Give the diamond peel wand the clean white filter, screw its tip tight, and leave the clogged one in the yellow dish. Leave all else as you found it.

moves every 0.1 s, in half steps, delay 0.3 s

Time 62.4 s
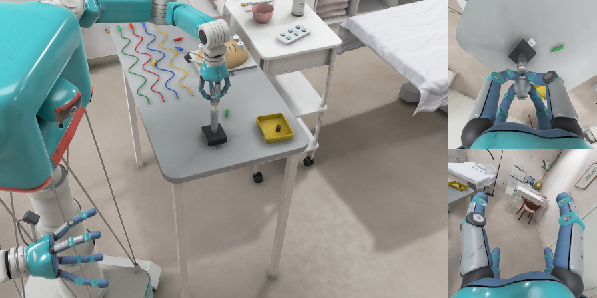C545 R443703387595507531528531409126t500427623i572500623m500572623r428500623e326727383 L497735544500600500469500595018t500515622i515500623m500483623r483500622e455693601

L498514500
L498512500
L500506500
hold
hold
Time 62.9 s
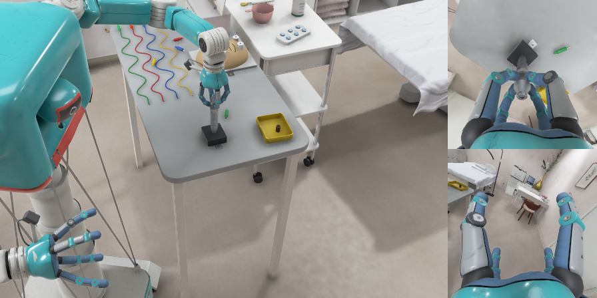C545 R443703387595507531528531409126t500427623i572500623m500572623r428500623e326727383 L497741544500600500469500595018t500515622i515500623m500483623r483500622e454696601

hold
L498502500
L498504500m499535473
Lm499535473
Lm499535473
L500504500m499535473
Lm499535473
L498504500500506500500m498535473
L500504500500546500500m498535473
L500504500502588500500m498535473
L500504500502608500500m498535473
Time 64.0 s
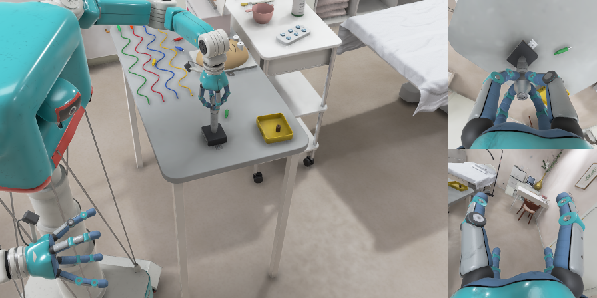C545 R443703387595507531528531409126t500427623i572500623m500572623r428500623e326727383 L497742544500600500470500595018t500515622i515500622m500483623r483500622e454697601

L500504500502614500500m498535473
L500504500500614500500m498535473
L500504500500614500500m498535473
L500504500502614500500m498535473
L500506500502614500500m498535473
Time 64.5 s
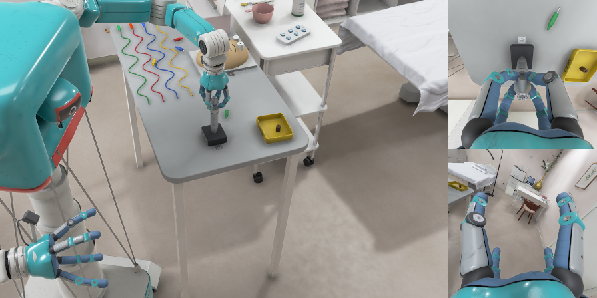C545 R443703387595507531528531409126t500427623i572500623m500572623r428500623e326727383 L498742544500600500550500586018t500515622i515500622m500483623r483500622e455693602

L500504500502614500500m498535473
L500504500500614500500m498535473
L500506498500612500500m498535474
L500504498502614500500i466500472m498535474
L500504498502614500500m498535474
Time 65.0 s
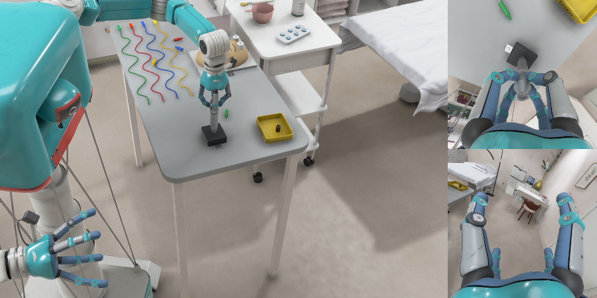C545 R443703387595507531528531409126t500427623i572500623m500572623r428500623e326727383 L498742544500600500600500500018t500515622i515500622m500483622r483500622e456689602

L498506498500614500500m498535473
L498506498500614500500m498535474
L498504498502614500500m498535474
L498504498502614500500m498535474
L498506500500614500500m498535474
